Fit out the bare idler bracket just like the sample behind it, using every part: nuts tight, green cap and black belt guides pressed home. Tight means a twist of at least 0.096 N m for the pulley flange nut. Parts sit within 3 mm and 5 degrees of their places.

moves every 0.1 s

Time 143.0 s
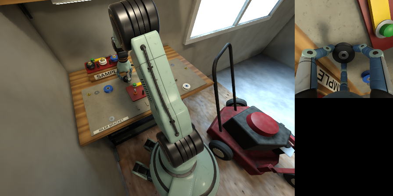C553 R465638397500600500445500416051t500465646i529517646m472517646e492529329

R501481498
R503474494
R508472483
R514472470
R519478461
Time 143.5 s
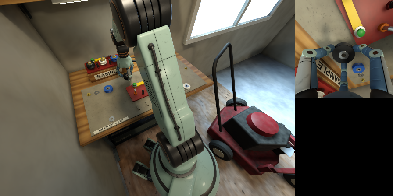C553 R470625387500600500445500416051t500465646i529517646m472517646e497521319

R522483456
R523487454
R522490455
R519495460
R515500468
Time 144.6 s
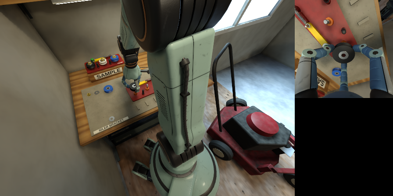C553 R482621361500600500445500416051t500465646i529517646m472517646e507510294

hold
R500501500
R501503500
R501505500
R500505500
R500504500
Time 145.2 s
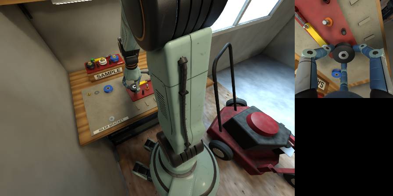C553 R482623361500600500445500416051t500465646i529517646m472517646e506510295

R500503500
R500503500
R500504500
R500504500
R500504500
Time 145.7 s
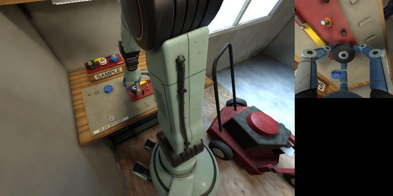C553 R482626361500600500445500416051t500465646i529517646m472517646e506510296

hold
hold
Ri476482488m524485489
hold
R500503500
R500509500
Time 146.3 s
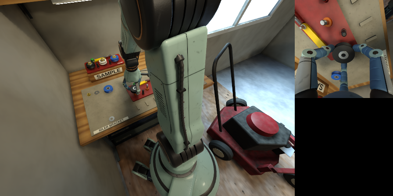C553 R482626361500600500445500416051t500465646i529517646m472516646e506511297

R500513500
R500513500
R500512500
R500508500
R500504500
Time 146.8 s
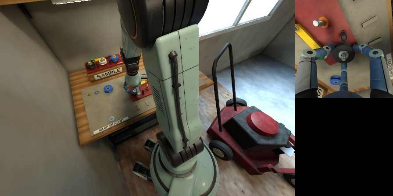C553 R482633361500600500445500416051t500465646i529517646m472516646e504512300

hold
R500501500
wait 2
Rt500511497i487491495m512492495
R500500500t500501500i499500500m501500500
Rt500498500i502501500m498501500
R500499500t500496500i503502500m497502500
R500496500i503501500
R501491500m498501500
R503483500i502501500m497502500
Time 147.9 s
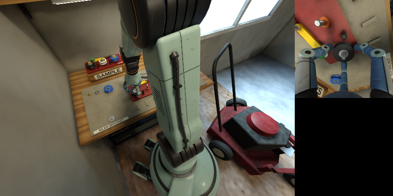C553 R482631361500600500445500416060t500460646i533519646m469519646e505511299

R508475502t500501500i500501500m498501500
R523475505m498501501
R539481508500501500500m499500501
R549490510500502499500
R553496511500503499500
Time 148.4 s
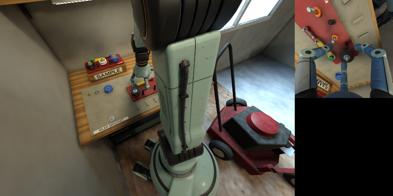C553 R497621364500600500444500417062t500461646i533520646m466520647e509509293

R555499511500503499500i500500501
R554500510500503499500
R555501511500504499500
R554501511500504499500
R553501511500504499500
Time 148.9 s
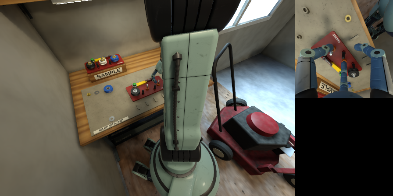C553 R526620369499600500439500421062t500461646i534520647m466520647e513510298

R554501511500504499500
R555501511500504499500
R555502511500504499500
R553507511500503499500
R550513510500502499500
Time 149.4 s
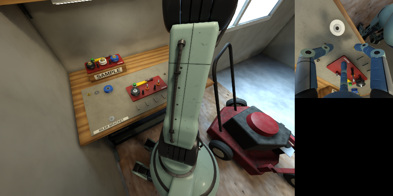C553 R555621375499600500433499426062t500461646i533520647m466520647e522512310

R538522508500502499500
R523528505
R510521503
R503511501
R500504500
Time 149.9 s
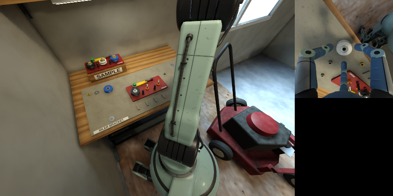C553 R567631377499600500432499427062t500461646i533520647m466520647e529516319

hold
hold
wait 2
R500504500
R499509499
R499512499
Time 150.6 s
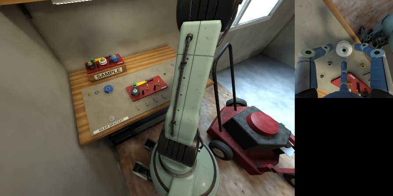C553 R567634377500600500432500427062t500461646i533520647m466520647e529517320

R500512500
R500511500
R500509500500501500500t500504501i497498500m503498500
R500506500t500505499i492495498m507496498
R500503500t500503501i497498500m503498500
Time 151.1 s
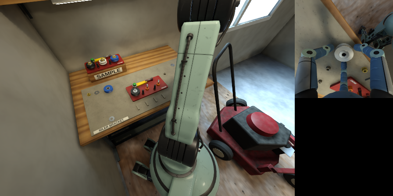C553 R567639377500600500431500427056t500464646i531518647m469518646e531518323

Rt500507498i490494497m509494497
Rt500500501i502501501m499501501
Rt500504500i497498500m503498501
Rt500504499i496497499m504498499
Rt500513496i484490494m515491494
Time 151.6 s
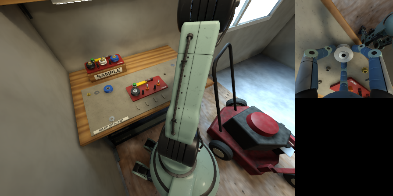C553 R567639377500600500431500427046t500468646i527516646m473515646e531518323

Rt500520492i475486488m524486488
Rt500521492i474485487m525486488
hold
Ri476485487
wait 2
R500496500
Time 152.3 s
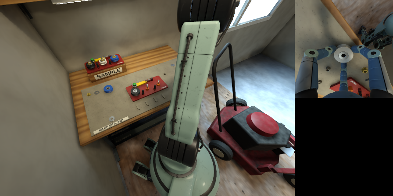C553 R567639377500600500431500427043t500470646i525515646m474514645e531518323

R499490500
R493482499
R484477498500499500500
R471477497500498500500
R459478496500497500500
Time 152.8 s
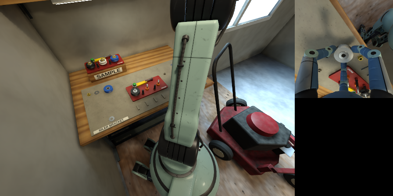C553 R557629376500600500433500426043t500470646i525515646m474514645e525515316

R452482495500497500500
R449486494500496500500
R448487494500495500500i477484487
R448488495500495501500
R447488495499495501500
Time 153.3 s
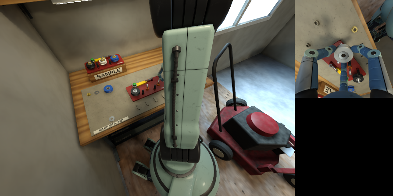C553 R530621374501600501439501421043t500470646i525515646m474514645e514511303

R446488494499495501500
R446489495500496501500
R448493495500496501500
R457502496500497501500
R469510497500498501500
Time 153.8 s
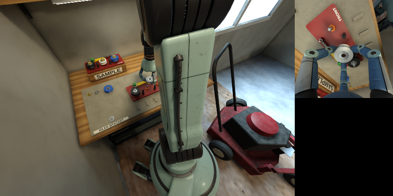C553 R504618371501600500445501417043t500470646i525515646m474514645e509510297

R484511499
R494508500
hold
hold
R501500500
hold
